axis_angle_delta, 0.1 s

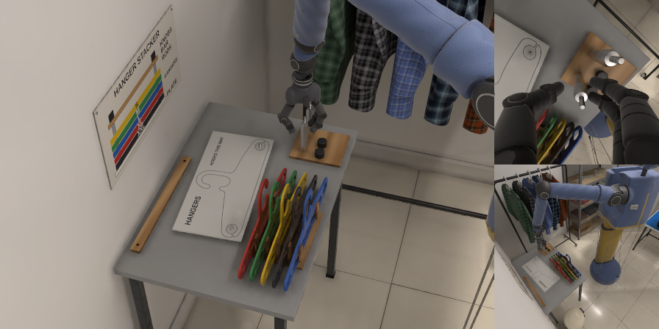R -51 -961 896, -1 0 -100, -88 48 1, 44, tips 0 -34 177, 15 32 178, -15 32 178. Base. Camera 1211 302 2504, -45 -55 -71, -75 66 -3

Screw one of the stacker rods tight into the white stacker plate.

position: 0.0 0.2 0.0; gripper: 4.4; thumb: 0.0 0.0 0.0; index: 0.0 0.0 0.0; middle: 0.0 0.0 0.0
base: 0.0 0.0 0.0
